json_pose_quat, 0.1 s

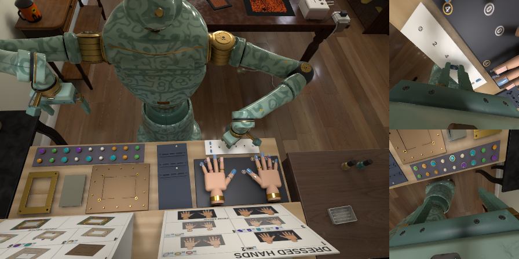R 358 -294 1032, -2 1 -100, 1 -100 -1, 110. L 399 298 817, 0 0 -100, 60 -80 0, 19. Base. Camera 784 75 1682, -47 7 -88, 5 100 5
{"right": {"position": [0.358, -0.294, 1.032], "rotation": [0.004, -1.000, -0.007, 0.008], "gripper": 0.110}, "left": {"position": [0.399, 0.298, 0.817], "rotation": [0.001, 0.949, 0.315, 0.000], "gripper": 0.019}, "base": [0.000, 0.000, 0.000]}

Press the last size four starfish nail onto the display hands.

{"left": {"position": [0.409, 0.291, 0.850], "rotation": [0.012, 0.921, 0.390, 0.009], "gripper": 0.017}}
